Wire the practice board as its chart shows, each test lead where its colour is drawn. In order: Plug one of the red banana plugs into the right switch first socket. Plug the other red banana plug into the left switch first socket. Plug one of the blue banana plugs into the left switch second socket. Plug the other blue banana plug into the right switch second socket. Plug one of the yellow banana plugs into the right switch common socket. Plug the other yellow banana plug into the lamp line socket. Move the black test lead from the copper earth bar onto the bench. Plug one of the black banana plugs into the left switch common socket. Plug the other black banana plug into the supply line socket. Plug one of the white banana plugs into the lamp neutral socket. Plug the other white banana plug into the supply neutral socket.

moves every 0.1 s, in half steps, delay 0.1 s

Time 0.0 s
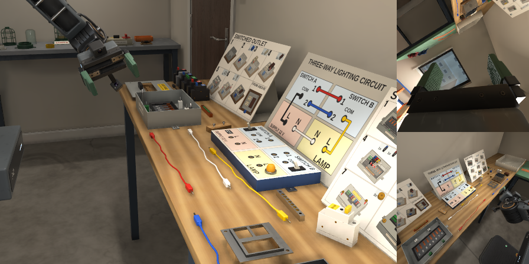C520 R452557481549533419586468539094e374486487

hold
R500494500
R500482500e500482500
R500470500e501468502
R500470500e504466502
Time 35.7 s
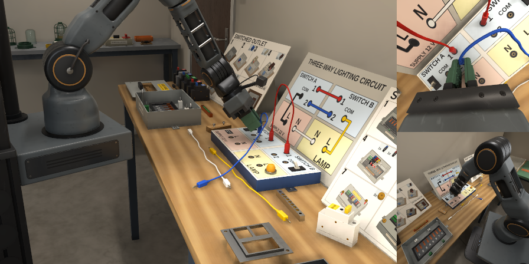C520 R543605537561576480468501405011e467499529

hold
hold
R500504500
R501510502
R501512502
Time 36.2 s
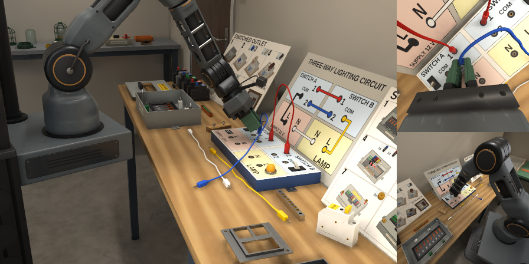C520 R543606537561576480468500405011e467499529

R500510500
R500510500
R500510500
R500512500
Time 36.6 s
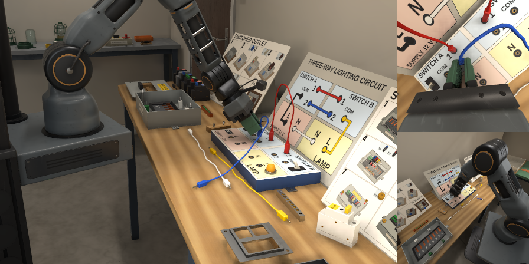C520 R544609537561576480468500405011e469501530

R500512500
R500512500
R502514499
R502516499
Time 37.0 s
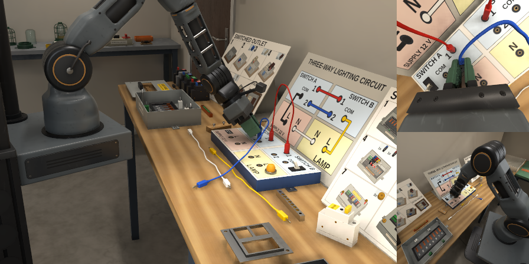C520 R544610537562576480468500405011e470502530

R500516500
R500518500
R502522499
R502524499
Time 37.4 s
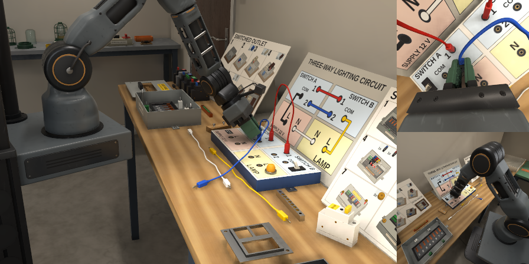C520 R543611537562575479468500405011e470503531

R502526499
hold
hold
R503502500500500503500
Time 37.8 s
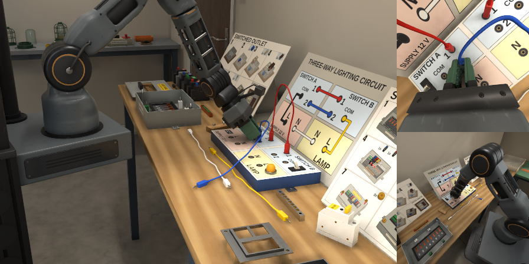C520 R544612537563575479468501405011e471504531

hold
hold
hold
hold
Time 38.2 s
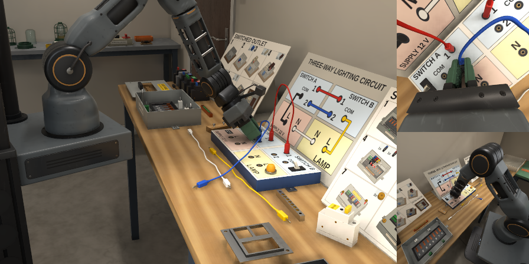C520 R544612537562576479468500405011e471504531

hold
R500502500503500503500
R500502500503500503512
hold
hold
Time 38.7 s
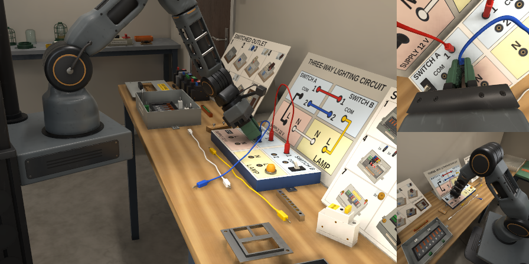C520 R544612537561576480468501405011e471503531

hold
hold
hold
R497498500
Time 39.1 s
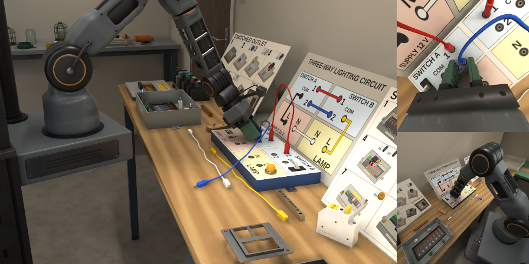C520 R544613537561577480468501405023e471503531

R483490504
R466478510500500503500
R450468508502500512500
R443466500507502521500
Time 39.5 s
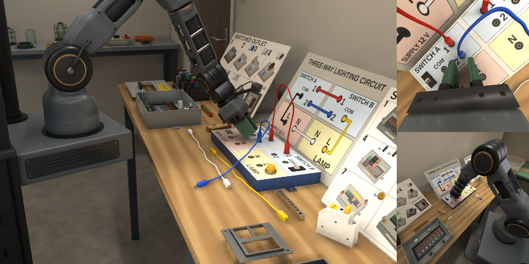C520 R539610539560578480468500405023e468501531

R453476487510502528500
R469488479510500531500
R482496476510498531500
R487498475511496529500
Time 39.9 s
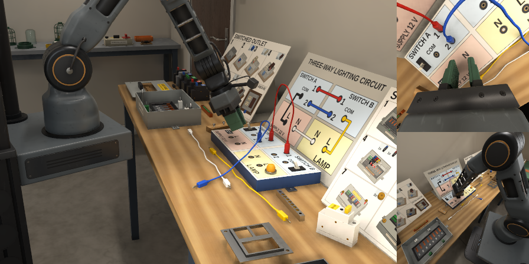C520 R530605536543589485468500405023e461494526

R484500472511490529500
R483502467510486531500
R478504461507478533500
R473506455508468538500
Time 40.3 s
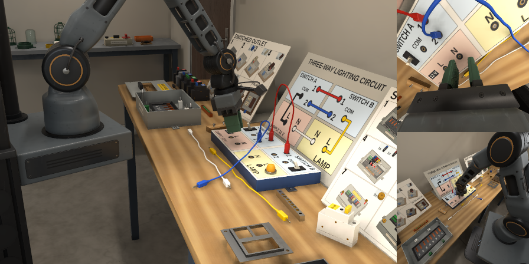C520 R527605530526596493473500404023e462493521

R472506450508462538500
R474506449506458539500
R474504449503458541500
R475504448499458543500
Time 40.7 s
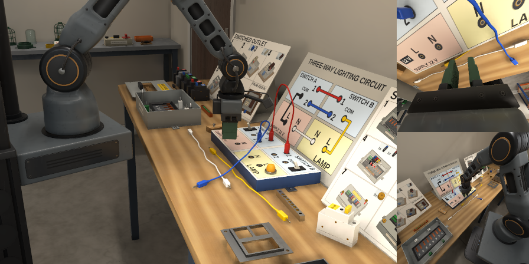C520 R521606518496600501503501400023e465494514

R478502448493460542500
R480500451490462545500
R483500452487462544500
R485500450483462542500
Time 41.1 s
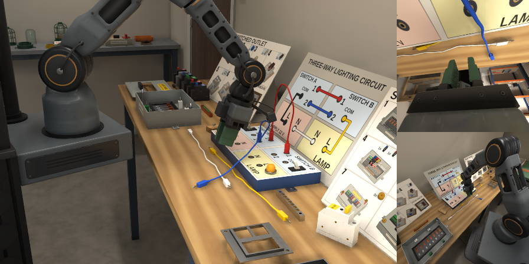C520 R517607508469595492528501404023e472500511

R486500449480464542500
R489498452479464541500
R493502457480466535500
R492504462480472529500
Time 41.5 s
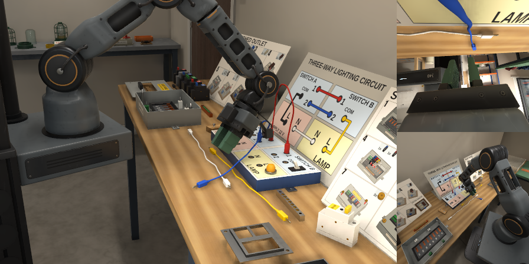C520 R514607497445577466555502416023e480509511

R493510470484480521500
R492514478487486513500
R495510488494492505500
R497504497
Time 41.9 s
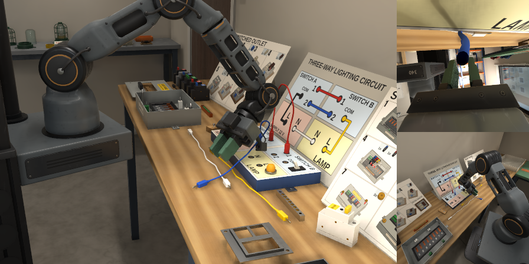C520 R512609491441564450565501424023e484515513

hold
R500500500500500500500
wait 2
R490508490499500498500
R479516481499498498500
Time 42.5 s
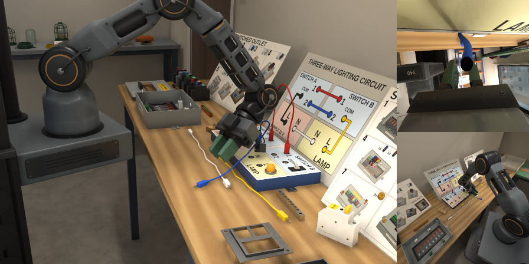C520 R512609490442564450566501425023e484516513

R470524473499498498500
R467530470499498498500
R471536472500498500500
R475538476
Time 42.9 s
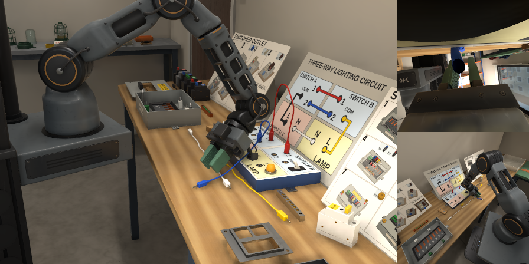C520 R506615485443564448567500426023e484515510

R483534486
R489526493
R497516497
R499510498
